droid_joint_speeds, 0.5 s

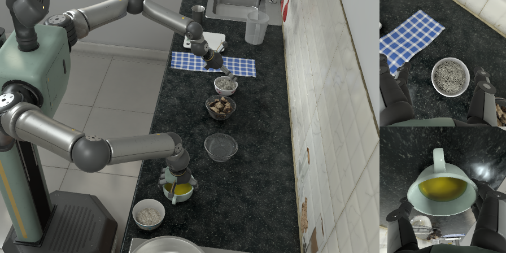R joints 104 34 -123 89 -49 21 -26, 595 -153 50, 2 30 -95, -100 8 1, 111, tips 0 -65 146, 23 59 147, 0 63 147, -23 59 147. L joints 97 52 -109 77 -55 -30 -122, 729 506 110, 54 40 -74, 61 -79 1, 126, tips 0 76 145, 23 -102 129, 0 -74 147, -23 -103 129. Torso joints 734. Camera 668 -1176 1345, -3 72 -69, 99 11 6

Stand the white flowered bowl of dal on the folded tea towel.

[0.00, 0.00, 0.00, 0.00, 0.00, 0.00, 0.00, 0.25, 0.000, 0.002, -0.001, 0.000, -0.008, 0.000, 0.000, -0.010, 0.001, 0.000, -0.010, 0.000, 0.00, 0.00, -0.01, 0.09, 0.06, -0.07, -0.03, 0.00, 0.000, 0.000, 0.000, 0.000, 0.000, 0.000, 0.000, 0.000, 0.000, 0.000, 0.000, 0.000, 0.000]
